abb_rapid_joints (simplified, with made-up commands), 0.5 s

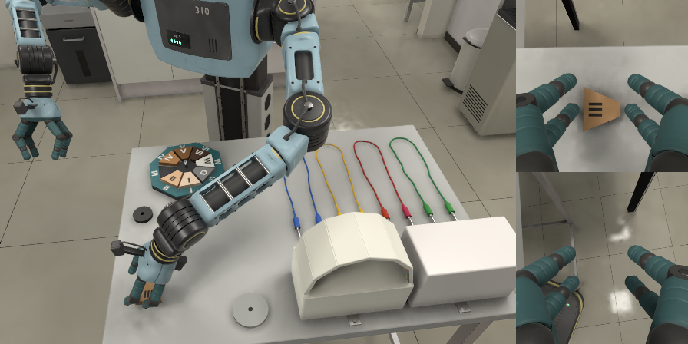R joints 51 90 -66 135 -120 49 -56, 441 -268 110, 52 21 -83, 36 -93 0, 52, tips 19 -34 131, 19 34 131, -19 34 131, -19 -34 131. L joints 72 30 -84 61 -83 54 -129, 631 112 37, 23 -46 -86, -89 -45 0, 51, tips 19 34 131, 19 -34 131, -19 -34 131, -19 34 132. Torso joints 726. Base. Camera 926 498 786, -65 -27 -71, -37 93 -1
T_ROB_R: MoveAbsJ [50.7,89.7,-66.3,135.4,-120.2,49.0,-55.7], v10, fine, tool0;
T_ROB_R: g_MoveTo 51.7;
T_ROB_R: Set_thumb [18.6,-34.0,131.0];
T_ROB_R: Set_index [18.6,33.9,131.3];
T_ROB_R: Set_middle [-18.6,34.0,130.6];
T_ROB_R: Set_ring [-18.6,-34.2,131.3];
T_ROB_L: MoveAbsJ [71.8,29.7,-84.2,61.0,-83.0,54.0,-129.3], v10, fine, tool0;
T_ROB_L: g_MoveTo 51.0;
T_ROB_L: Set_thumb [18.6,33.7,131.2];
T_ROB_L: Set_index [18.6,-33.6,131.2];
T_ROB_L: Set_middle [-18.6,-33.8,131.4];
T_ROB_L: Set_ring [-18.6,34.3,131.6];
Set_torso [726.0];
Set_base [0.0,0.0,0.0];

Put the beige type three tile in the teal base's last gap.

T_ROB_R: g_MoveTo 51.9;
T_ROB_R: Set_thumb [18.6,-33.7,131.0];
T_ROB_R: Set_index [18.6,34.6,131.3];
T_ROB_R: Set_middle [-18.6,34.3,130.7];
T_ROB_R: Set_ring [-18.6,-34.3,131.3];
T_ROB_L: MoveAbsJ [70.9,29.1,-84.2,59.9,-83.0,53.2,-130.2], v20, fine, tool0;
T_ROB_L: g_MoveTo 51.4;
T_ROB_L: Set_thumb [18.6,33.9,131.2];
T_ROB_L: Set_index [18.6,-33.9,131.2];
T_ROB_L: Set_middle [-18.6,-33.7,131.5];
T_ROB_L: Set_ring [-18.6,34.2,131.7];
Set_base [-0.3,-0.1,0.0];
